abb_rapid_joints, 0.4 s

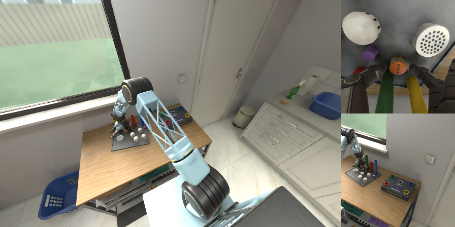R joints -13 59 11 84 -23 27 -53, 835 272 39, 21 5 -98, -1 100 5, 53, tips 0 -39 176, 30 123 159, 0 37 178, -30 123 159. Torso joints 583. Base. Camera 14 168 938, 65 -31 -69, -43 -90 0
MoveAbsJ [-12.8,58.9,10.8,84.0,-22.9,27.2,-53.2], vmax, fine, tool0;
g_MoveTo 52.8;
Set_thumb [0.0,-39.3,175.9];
Set_index [30.3,122.6,158.9];
Set_middle [0.0,36.8,178.1];
Set_ring [-30.3,122.6,158.9];
Set_torso [582.6];
Set_base [0.0,0.0,0.0];

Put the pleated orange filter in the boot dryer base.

MoveAbsJ [-12.8,59.0,10.8,84.0,-22.9,27.0,-53.2], vmax, fine, tool0;
g_MoveTo 37.9;
Set_thumb [0.0,-31.4,175.9];
Set_index [30.3,125.2,156.4];
Set_middle [0.0,28.3,178.0];
Set_ring [-30.3,125.2,156.4];
Set_base [-0.1,0.0,0.0];
